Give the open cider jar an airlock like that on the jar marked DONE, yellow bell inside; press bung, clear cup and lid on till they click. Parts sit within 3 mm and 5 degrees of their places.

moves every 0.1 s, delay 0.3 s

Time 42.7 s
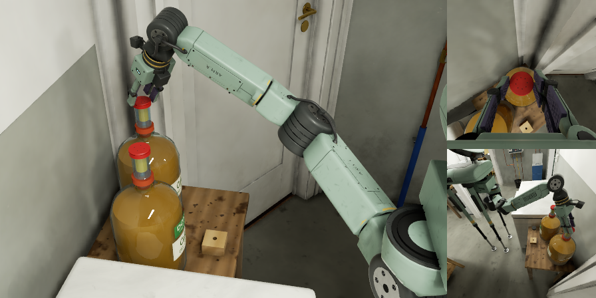C535 R448641506464585538573500568046e543632452

R500498500
hold
hold
R500498500500500500513
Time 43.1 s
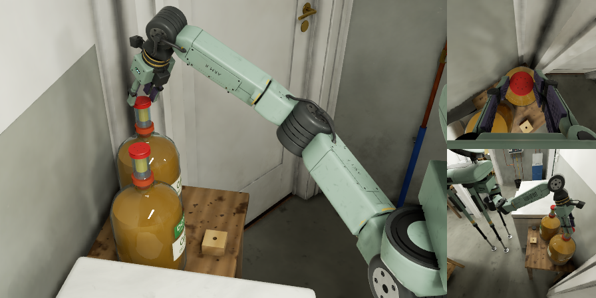C535 R448641506465586537573500568046e542631451

hold
hold
hold
hold
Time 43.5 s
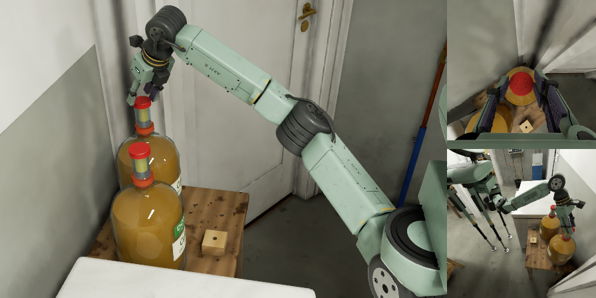C535 R448640506465586537573500568050e542631451

hold
R502498497500500500516
R507494493
R514489486
R522486478
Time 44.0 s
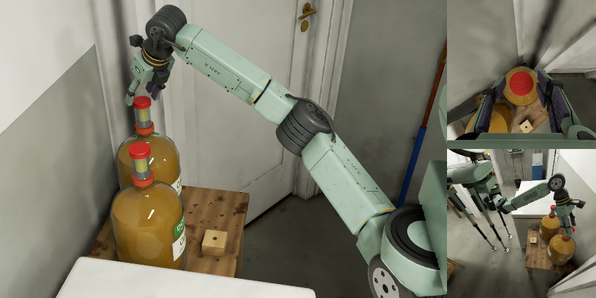C535 R448640506465586537573500568059e542631451

R527485472
R531487469
R532489468e533496507
R530492469e533491504
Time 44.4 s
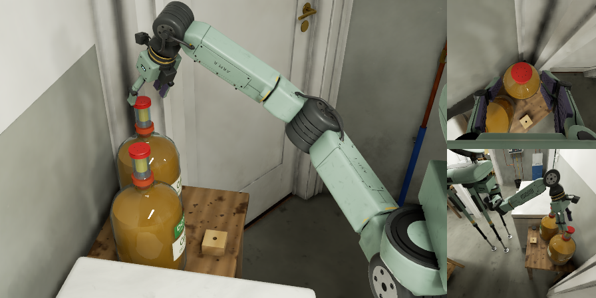C535 R454636500465586538573500568075e549631454

R524495474e529487501
R517498482e522488499
R510499490
R504500496
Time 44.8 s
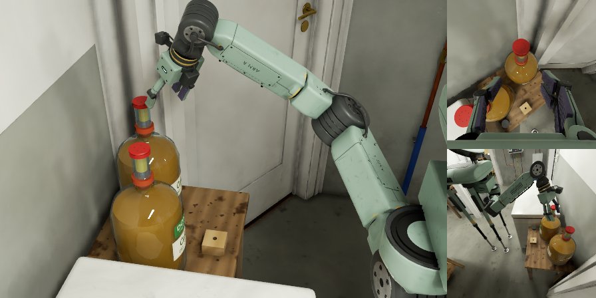C535 R467631486465585538573500568075e564629457

hold
hold
hold
hold
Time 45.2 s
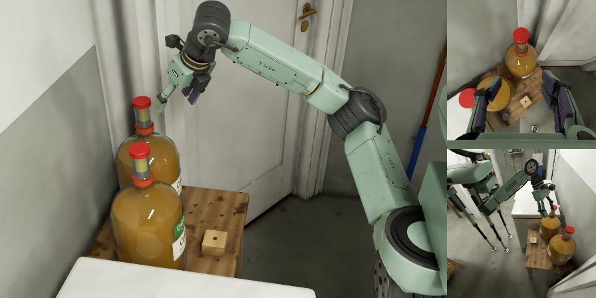C535 R472630480465586538573500568075e570626457

hold
hold
hold
hold
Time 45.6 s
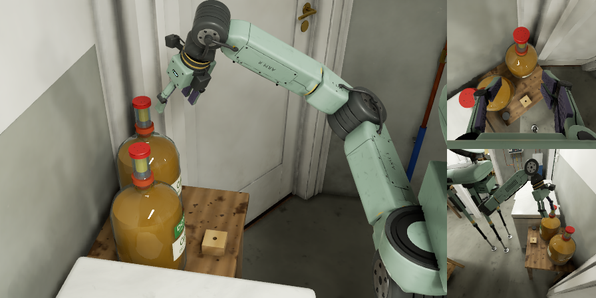C535 R472630481465586537573500568075e570626457

hold
hold
hold
hold
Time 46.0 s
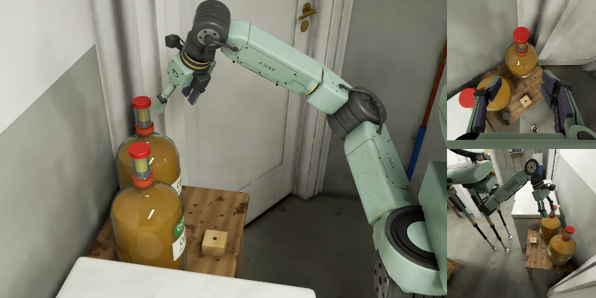C535 R472630481465586537573500568075e570626457

done
